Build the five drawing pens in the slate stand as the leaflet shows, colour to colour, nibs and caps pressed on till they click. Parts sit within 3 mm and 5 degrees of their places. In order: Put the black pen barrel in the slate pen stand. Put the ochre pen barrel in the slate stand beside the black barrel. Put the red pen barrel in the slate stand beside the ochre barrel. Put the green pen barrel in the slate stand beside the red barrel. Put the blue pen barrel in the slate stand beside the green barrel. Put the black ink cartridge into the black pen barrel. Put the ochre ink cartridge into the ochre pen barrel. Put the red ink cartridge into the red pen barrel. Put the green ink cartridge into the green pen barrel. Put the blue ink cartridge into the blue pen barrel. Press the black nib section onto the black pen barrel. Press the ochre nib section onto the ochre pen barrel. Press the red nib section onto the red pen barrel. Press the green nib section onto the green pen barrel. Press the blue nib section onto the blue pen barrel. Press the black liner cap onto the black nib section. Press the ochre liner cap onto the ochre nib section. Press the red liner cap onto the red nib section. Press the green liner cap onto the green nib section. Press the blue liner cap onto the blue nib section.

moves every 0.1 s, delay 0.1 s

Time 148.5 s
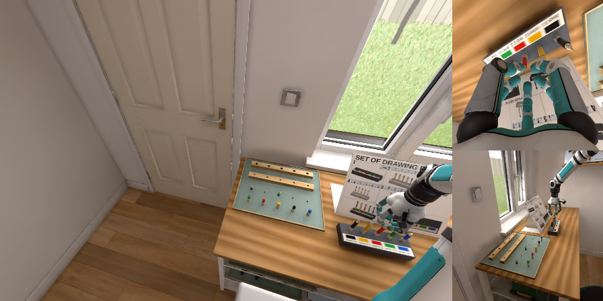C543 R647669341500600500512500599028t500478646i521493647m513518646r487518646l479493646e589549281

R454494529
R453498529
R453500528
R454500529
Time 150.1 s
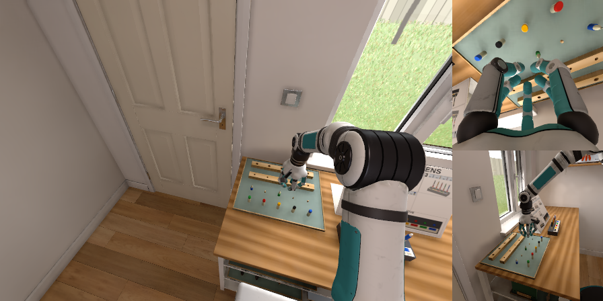C543 R569684390501600499512500599028t500478646i521493647m513518646r487518646l479493647e560560308

R489525506
R496518502
R499509500
R500502499
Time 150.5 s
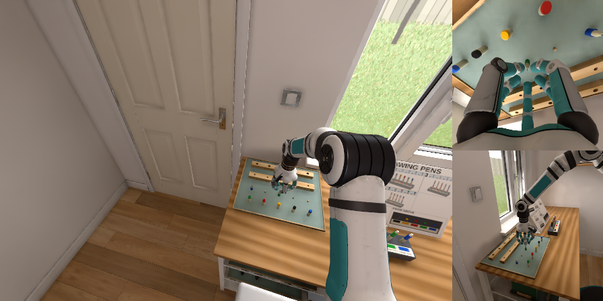C543 R565692392500600500512500599028t500478646i521493647m513518646r487518646l479493647e559565313

hold
hold
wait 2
R502499499
R502499498
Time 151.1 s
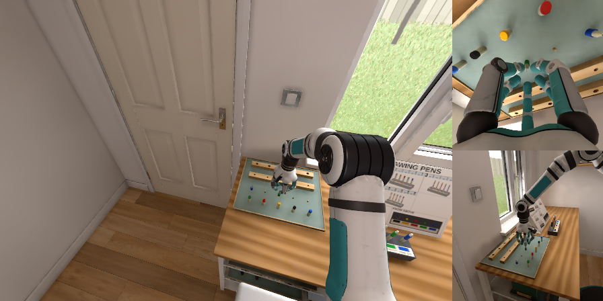C543 R565692392500600500512500599028t500478646i521493647m513518646r487518646l479493647e559565313

hold
hold
hold
R501514499t500502500i496501500m498498500r502498500l503501500
